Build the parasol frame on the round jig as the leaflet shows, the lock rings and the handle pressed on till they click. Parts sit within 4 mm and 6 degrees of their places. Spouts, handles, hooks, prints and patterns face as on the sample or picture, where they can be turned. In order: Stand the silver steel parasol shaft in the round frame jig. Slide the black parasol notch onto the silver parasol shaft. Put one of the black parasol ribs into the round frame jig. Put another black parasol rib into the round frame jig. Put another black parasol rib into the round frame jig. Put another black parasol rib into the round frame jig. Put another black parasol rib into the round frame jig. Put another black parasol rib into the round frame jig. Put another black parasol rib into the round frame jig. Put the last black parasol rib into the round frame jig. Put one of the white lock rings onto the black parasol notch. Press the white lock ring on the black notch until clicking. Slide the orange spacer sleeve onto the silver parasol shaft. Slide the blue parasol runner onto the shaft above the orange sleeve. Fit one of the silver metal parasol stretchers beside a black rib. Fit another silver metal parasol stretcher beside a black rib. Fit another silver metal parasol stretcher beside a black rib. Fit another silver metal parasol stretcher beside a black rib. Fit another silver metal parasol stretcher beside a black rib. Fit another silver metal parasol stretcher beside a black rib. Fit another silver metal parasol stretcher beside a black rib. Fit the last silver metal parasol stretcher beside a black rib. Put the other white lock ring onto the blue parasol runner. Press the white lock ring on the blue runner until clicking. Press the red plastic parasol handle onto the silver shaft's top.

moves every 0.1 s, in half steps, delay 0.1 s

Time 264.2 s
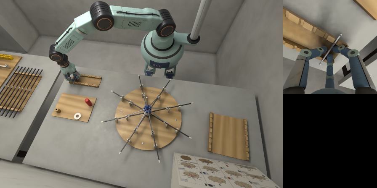C562 R370725406499600500402499518019t500483646i515509646m485509646e445622425

Rt500505500i497498500m504498500
Rt500505500i496498500m504497500
Rt500505500i496498500m504497500
Rt500500499m502499500
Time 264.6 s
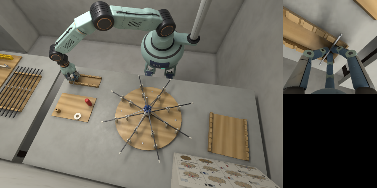C562 R370725406499600500402499518009t500489647i511507647m489506647e445622425

Rt500499499i496497500m500500499
R500502500i496497500
Ri500499500m501499500
Rt500504498i496497497m505496498
